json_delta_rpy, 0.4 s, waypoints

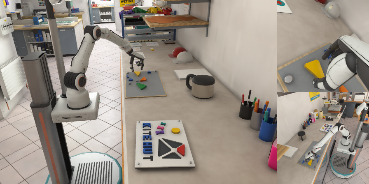R 515 579 63, 0 -1 -100, 91 42 -1, 47, tips 22 20 177, 22 113 178, 9 62 106, -14 57 94, -30 56 84. Base. Camera 378 -1397 764, 6 90 -43, 100 -9 -4

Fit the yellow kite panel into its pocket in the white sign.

{"arm": {"position": {"x": 3.4, "y": 16.8, "z": -10.9}, "rotation": {"roll": 0.9, "pitch": -0.6, "yaw": 0.5}, "thumb": {"thumb_x": 0.5, "thumb_y": 0.5, "thumb_z": 0.0}, "index": {"index_x": 0.0, "index_y": 0.2, "index_z": 0.0}, "middle": {"middle_x": 0.0, "middle_y": 0.0, "middle_z": 0.1}, "ring": {"ring_x": -0.1, "ring_y": 0.1, "ring_z": 0.0}, "little": {"little_x": 0.4, "little_y": -0.1, "little_z": 0.0}}, "base": {"forward": -0.1, "left": 0.0, "turn_left": 0.0}}
